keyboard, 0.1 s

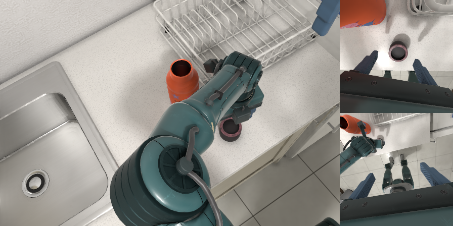R 221 321 303, 0 100 0, 85 0 53, 110. L 83 670 291, 0 100 -1, 94 1 34, 85. Camera 1661, -9 90 43, 100 10 0

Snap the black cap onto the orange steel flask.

L> d1 f4
